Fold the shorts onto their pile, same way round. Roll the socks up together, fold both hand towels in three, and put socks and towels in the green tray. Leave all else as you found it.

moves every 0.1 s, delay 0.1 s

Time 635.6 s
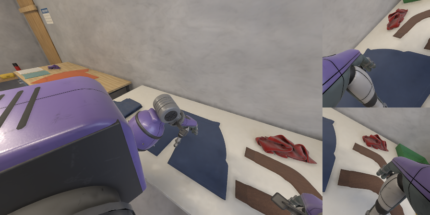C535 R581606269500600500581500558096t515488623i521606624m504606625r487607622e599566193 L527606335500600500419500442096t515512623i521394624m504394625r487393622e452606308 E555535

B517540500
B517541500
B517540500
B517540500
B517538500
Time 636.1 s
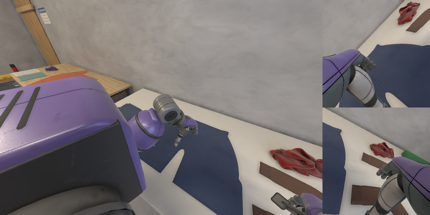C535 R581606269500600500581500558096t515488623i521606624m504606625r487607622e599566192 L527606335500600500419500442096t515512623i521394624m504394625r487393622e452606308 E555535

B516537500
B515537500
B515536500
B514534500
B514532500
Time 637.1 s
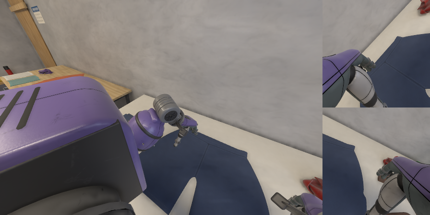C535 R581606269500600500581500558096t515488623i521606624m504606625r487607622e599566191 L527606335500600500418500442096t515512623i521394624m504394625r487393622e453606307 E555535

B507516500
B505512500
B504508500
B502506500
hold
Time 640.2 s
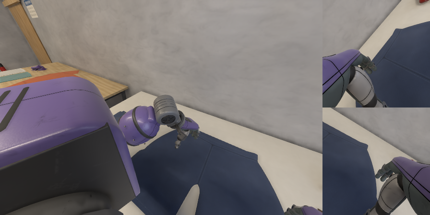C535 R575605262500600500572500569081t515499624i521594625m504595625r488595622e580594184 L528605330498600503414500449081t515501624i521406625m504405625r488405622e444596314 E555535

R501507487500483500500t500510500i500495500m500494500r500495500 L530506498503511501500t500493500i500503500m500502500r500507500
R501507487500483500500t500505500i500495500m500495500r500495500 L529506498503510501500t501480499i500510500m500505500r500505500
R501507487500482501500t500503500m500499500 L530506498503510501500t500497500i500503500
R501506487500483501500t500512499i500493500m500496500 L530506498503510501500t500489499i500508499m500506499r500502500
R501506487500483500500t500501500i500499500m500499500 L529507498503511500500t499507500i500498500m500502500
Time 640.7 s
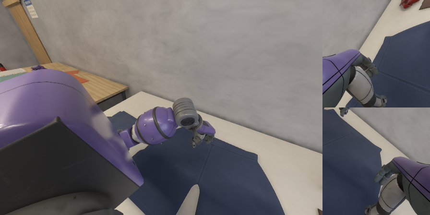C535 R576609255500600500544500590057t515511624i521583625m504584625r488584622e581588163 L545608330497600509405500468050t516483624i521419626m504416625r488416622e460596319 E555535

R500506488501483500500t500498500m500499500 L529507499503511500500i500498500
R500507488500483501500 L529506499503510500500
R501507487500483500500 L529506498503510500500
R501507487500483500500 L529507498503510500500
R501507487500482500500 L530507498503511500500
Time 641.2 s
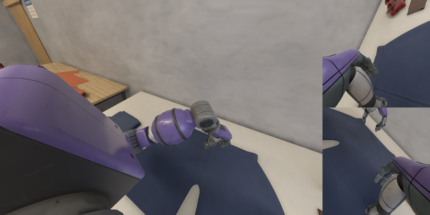C535 R576612248501600500513500599056t515511624i521582625m504583625r488583622e581580150 L561612329498599515401500487056t515489624i521418625m504417625r488417622e472595319 E555535

R501506487500483500500 L529506499503511500500
R501506487500483501500 L529506498503510500500
R501506488500483501500 L529506498503510499500
R501506488500483500500 L528506499504510499500
R501507487500482500500 L528506499504510499500
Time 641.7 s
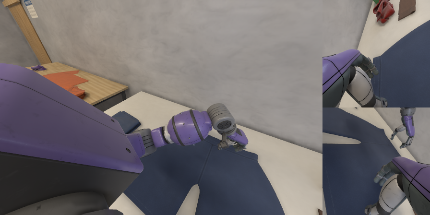C535 R576615242500600500484500599056t515511624i521582625m504583625r488583622e581574145 L575615329501598520400500505056t515489624i521418625m504417625r488417622e482594319 E555535

R500507487500482500500 L529506498503511499500
R501507487500482500500 L530507498503511499500
R501507487500483500500 L529506498503510499500
R501506487500483500500 L528506499503510499500
R500506487500482500500 L529506499503511498500
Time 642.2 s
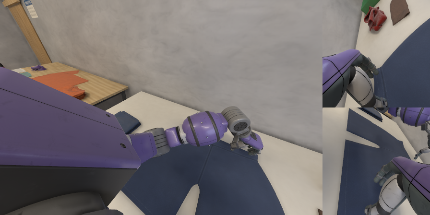C535 R577618235500600500454500589056t515511624i521582625m504583625r488583622e581570142 L591618328506597525403500524056t515489624i521418625m504417625r488417622e495591317 E555535

R501506488499482500500 L528507499503510498500
R501507488499483500500 L529506498503510498500
R501506488500484500500 L527506498503510498500
R500506489500485500500 L525505499503509498500
R500504491500488500500 L519504499502507499500
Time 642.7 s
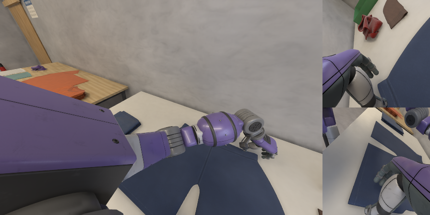C535 R577622228500600500427500568056t515511624i521582625m504583625r488583622e581571143 L608622328514595529410500543056t515489624i521418625m504417625r488417622e510584313 E555535

R500503494500491500500 L514503499502505499500
R500502497500495500500 L508502500501503499500
R500501499
hold
hold
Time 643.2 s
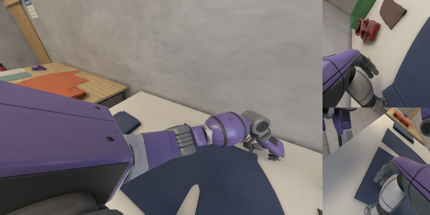C535 R577623226500600501419500559056t515511624i521582625m504583625r488583622e581571143 L613623328517594530413500549056t515489624i521418625m504417625r488417622e514582312 E555535

E498501
E482508
E454522
E418538
E388552
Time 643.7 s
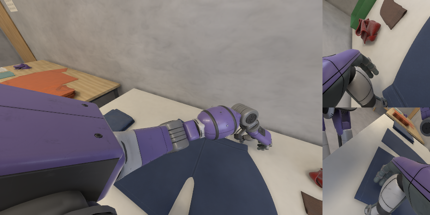C539 R577621237500600500412500547056t515511624i521582625m504583625r488583622e593570156 L597621344513594532407500536056t515489624i521418625m504417625r488417622e501581313 E547539

E370560
E368561
E383554
E412540
hold
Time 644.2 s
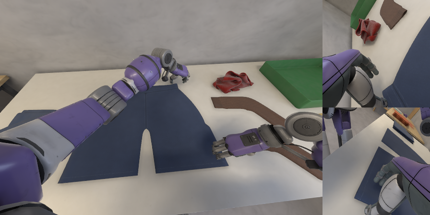C555 R559616280500600500401500489056t515511624i521582625m504583625r488583622e618564222 L516616380493594534403500477056t515489624i521418625m504417625r488417622e454575301 E512555

hold
hold
hold
hold
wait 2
R499504500 L499503500500501500500
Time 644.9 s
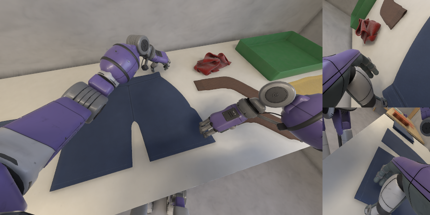C558 R552615288500600500403500477056t515511624i521582625m504583625r488583622e618563238 L497615381488594532406500465056t515489624i521418625m504417625r488417622e445574295 E505558

R498508500 L497508500
R497514499 L494514501500502500500
R496517499500500501500 L492517501500503500500
R497515500 L493514501500503500500
R498510500 L495510501500502500500
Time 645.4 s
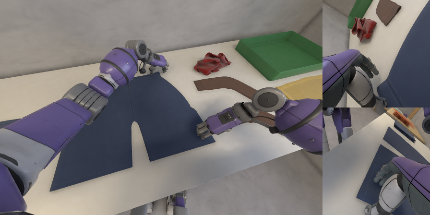C558 R551622288499600500403499477056t515511624i521582625m504583625r488583622e616566238 L494621381490594533405501469056t515489624i521418625m504417625r488417622e445575294 E505558

R498505500 L498505500
hold
hold
hold
R501502500 L500502500
R501504500 L500504500
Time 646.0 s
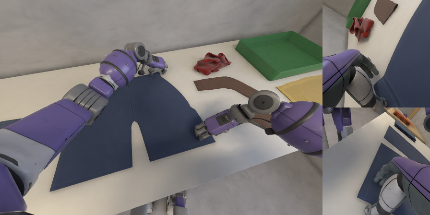C558 R550623288499600500403499477056t515511624i521582625m504583625r488583622e616567238 L494622381490594533405501470056t515489624i521418625m504417625r488417622e445575294 E505558

R500505500 L500505500
R500505500 L500505500
hold
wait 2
Rt500505500i500495500m500495500r500495500 Lt501494500i500505500m500505500r500505500
hold
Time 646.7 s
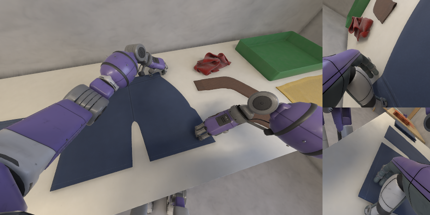C558 R550624288498600500403498477056t515511624i521582625m504582625r488583622e616567238 L494624382490594533405501470056t514489624i521418625m504417625r488417622e445576294 E505558

Rr500495500 Lm500505500r500505500
Rt500505500i500495500m500495500r500495500 Lt500495500i500505500m500505500r500505500
Ri500495500r500495500 Li500505500m500505500r500505500
Rt500504500i500495500m500496500r500495500 Lt500496500m500505500r500505500
Rt500504500i500495500m500496500r500495500 Lt500496500i501505500m500505500r500505500
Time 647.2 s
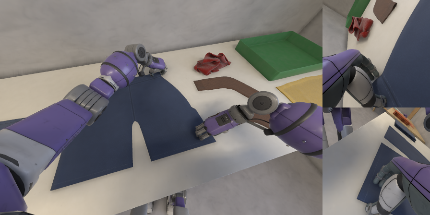C558 R550624288498600500403498477046t515516625i521576625m504577625r488575622e616567238 L494624382490594533405501470043t515483624i520424625m504426625r488425622e445576294 E505558

Rt500505500i500495500m500496500r500495500 Lt500496500i501505500m500505500r500505500
Ri500495500m500496500r500495500 Lt500496500m500505500r500505500
Rt500505500i500495500m500496500r500495500 Lt500495500i500505500m500505500r500505500
Rt500505500i500495500m500496500r500495500 Lt500495500i500505500m500505500r500505500
Rt500505500i500494500m500496500r500495500 Lt500495500i500506500m500505500r500505500
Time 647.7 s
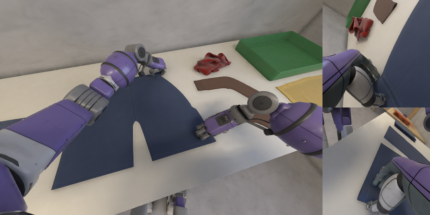C558 R550624288498600500403498477038t515520625i521572626m504573625r488568622e616567238 L494624382491594533405501470035t515480624i521428626m504433625r488432622e445576294 E505558

Rt500506500i500494500m500495500r500495500 Lt500495500i500506500m500505500r500505500
Rt500506500i500494500m500495500r500495500 Lt500495500i500506500m500505500r500505500
Rt500506499i500493499m500495500r500495500 Lt500494500i500507500m500505500r500505500
Rt500506500i500493500m500495500r500495500 Lt500494500i500507500m500506500r500505500
Rt500505500i500494500m500495500r500495500 Lt500493500i500508500m500506500r500505500
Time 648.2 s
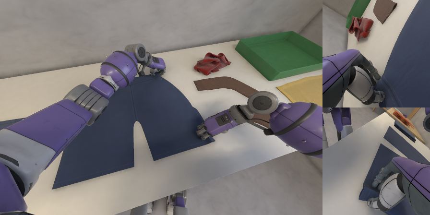C558 R550624288498600500403498477025t515527625i521567626m504567625r488560622e616567238 L494624382491594533405501470023t515475625i521434626m504440626r488440622e446576294 E505558

Rt500504500i500497500m500495500r500494500 Lt500493500i500509499m500506500r500505500
Rt500505500i500500499m500495500r500494500 Lt500493500i500509499m500506500r500505500
Rt500506500m500495500r500494500 Lt500493499i500509499m500506499r500505500
Rm500495500r500494499 Lt500492499i500508499m500506499r500506500
Rt500507500m500495500r500494499 Lt500492499i500509499m500506499r500506500
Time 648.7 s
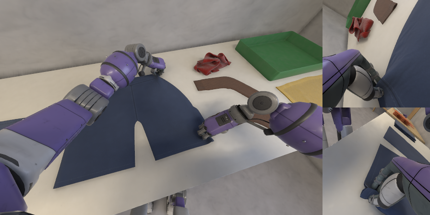C558 R550624288498600500403498477014t515533625i521563625m504562625r487552622e616567238 L494624382491594533405501470007t515468625i521442626m504448626r488447622e445576294 E505558

R501504499499500500500t500507500m500494500 Lt501492499i500509498
Rt500508499i500502501m500494500 Lt501495499i500506498m500502499
Rt500510499m500494500 Lt502479493i499513495m501507496
Rm501499500 Lt505464484i498521491m501512494
Rt501511496i500496499m501496498r500506500 Lt507454475i497525487m502515492
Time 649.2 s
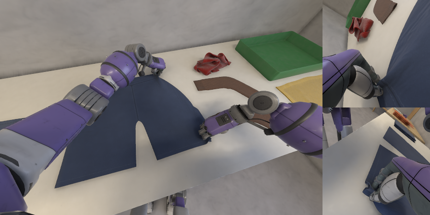C558 R550624288498600500403498477006t515539626i521564626m503556626r487548622e616567238 L494624382490594533405501470000t514465625i521450626m504451626r488453622e446575294 E505558

Rt503526488i500486496m501491496r500505500
Rt505541478i499476491m501484493r500502500 Lm500516491
Rt505543476i499475490m501483493 Li497526486
hold
hold
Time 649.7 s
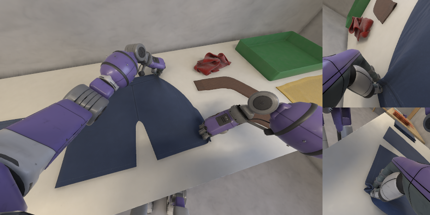C558 R550624288498600500403498477000t516545624i519561625m503555626r487551622e616567238 L494624382490594533405501470000t515462625i522448626m503453626r488453622e446575294 E505558

hold
Lt506457476i497528486
Ri501475489
hold
Lt506457475
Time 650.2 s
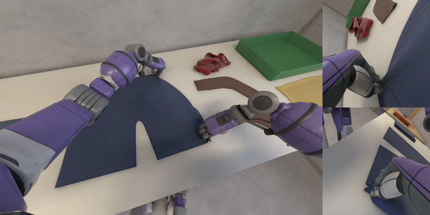C558 R550624288498600500403498477000t517547624i520562626m502553626r487551622e616567238 L494624382490594533405501470000t515462625i521449626m503453626r488453622e445575294 E505558

hold
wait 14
R499499498 L499500500
R497493497 L498496500
R495486498 L497491500
R493479498 L496487500
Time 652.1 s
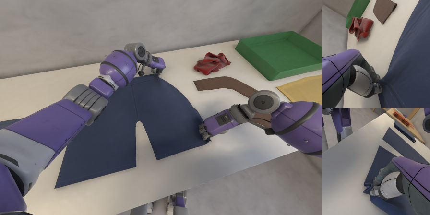C558 R549622287498600500403498477000t518548624i522563626m502552625r487551622e616567238 L493622381490594533405500470000t515462625i521449626m503453626r488453622e445575294 E505558

R490476497e503492506 L496486499
R489475496 L496486499
R488475496 L496487499
R486476496 L496487500
R485477496 L495489499
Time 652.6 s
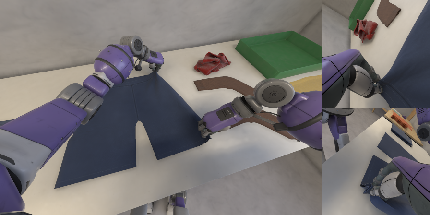C558 R544609285498600500403498477000t519548624i522563626m502551625r487551622e617564240 L491615381490594533405501470000t515462625i521449626m503453626r488453622e442574294 E505558

R484477496 L495489499
R484477496 L495490499
R482477496 L495490499
R482479495 L494491498
R480479495 L494491498
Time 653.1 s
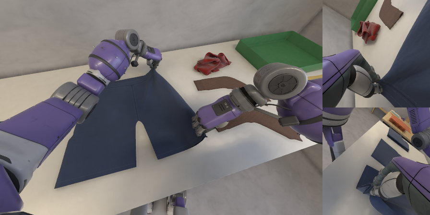C558 R535596283498600500403498477000t519548624i522563626m502551625r487551622e615564246 L489609380490594533405501470000t515462625i521449626m503453626r488453622e439573294 E505558

R480480495 L494493498
R479481494 L494493499
R479483494 L494494499
R480484494 L494495498
R484488496 L495497498
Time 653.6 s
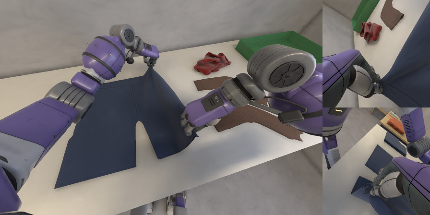C558 R524586280498600500403498477000t519548624i522563626m502551625r487551622e609566257 L486605379490594533405501470000t515462625i521449626m503453626r488453622e436573294 E505558

R488492497 L496499499
R494496498
R498498499
hold
hold
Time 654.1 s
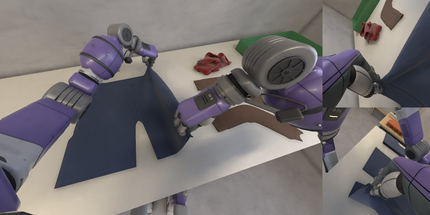C558 R520583279498600500403498477000t519548624i522563626m502551625r487551622e605566262 L484605379490594533405501470000t515462625i521449626m503453626r488453622e434573293 E505558

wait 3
L500499500 B499503500
B497508500
B495513500
B493518500
L499500500 B491523500
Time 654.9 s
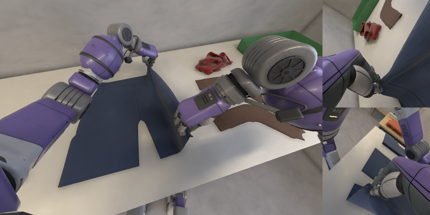C558 R520583279498600500403498477000t519548624i522563626m502551625r487551622e606566263 L484605379490594533405501470000t515462625i521448626m503453626r488453622e435573294 E505558

B490527500
B488531500
B487533499
B487535499
B486537500
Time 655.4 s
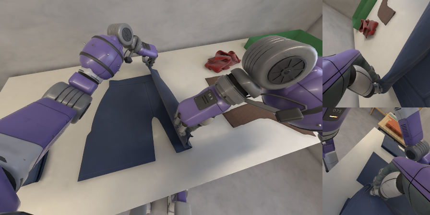C558 R520583279498600500403498477000t519548624i522563626m502551625r487551622e607566263 L484605379490594533405501470000t515462625i521448626m503453626r488453622e436573294 E505558

B486537500
R500500500 B486538500
B486536500
B486535500
B488532500
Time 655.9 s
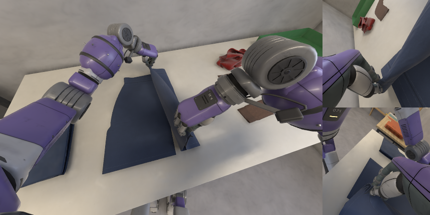C558 R520583279498600500403498477000t519548624i522563626m502551625r487551622e607566263 L484605379490594533405501470000t515462625i521448626m503453626r488453622e436573294 E505558

B489529500
B490525500
B492522499
B494517499
B496512500
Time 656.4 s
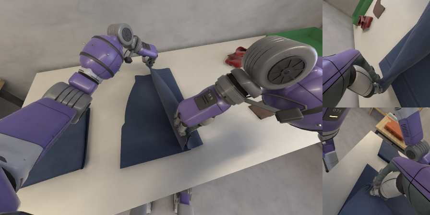C558 R520583279498600500403498477000t519548624i522563626m502551625r487551622e605566262 L484605379490594533405501470000t515462625i521448626m503453626r488453622e435573294 E505558

B497506500
hold
hold
hold
hold
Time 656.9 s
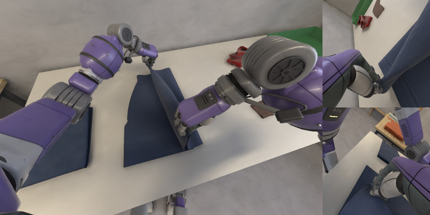C558 R520583279498600500403498477000t519548624i522563626m502551625r487551622e605566262 L484605379490594533405501470000t515462625i521448626m503453626r488453622e434573294 E505558

hold
hold
hold
R495502499500500499500 L499501500
R488504497 L499501500500500499500
R481506495501500498500 L498502500501500498500
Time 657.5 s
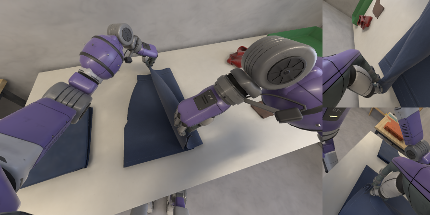C558 R519584279499600500403499477000t519548624i522563626m502551625r487551622e604566263 L484605379490594533405501470000t515462625i521448626m503453626r488453622e434573293 E505558

R477508494501500496500 L497503500501500497500
R475510494501500495500 L496505499501500497500
R473512493501500495500 L495505499501500496500
R473514493501500496500 L494505499501500496500
R474514493501500496500 L494506499501500495500
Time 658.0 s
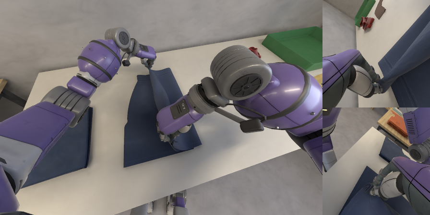C558 R506589275506600501403507477000t519548624i522563626m502551625r487551622e590572274 L482607379496594535405507470000t515462625i521448626m503453626r488453622e432576291 E505558

R475515493502500495500 L495507499501500495500
R475516494502500494500 L495506499502500495500
R476516495502500494500 L494507498502500495500
R477517495502500494500 L494508498502500495500
R478518494502500494500 L494508499502500494500
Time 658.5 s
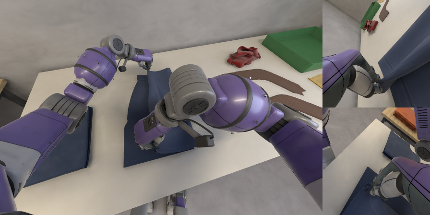C558 R494597273516599504404516477000t519548624i522563626m502551625r487551622e576575280 L480610378504593537406516470000t515462625i521448626m503453626r488453622e429579288 E505558

R479519495501500494500 L494508498502500494500
R479520495501500494500 L493510498501500493500
R479521495502500493500 L492511498502500493500
R480522495502500493500 L492511498502500493500
R481523496502500493500 L491511497502500493500
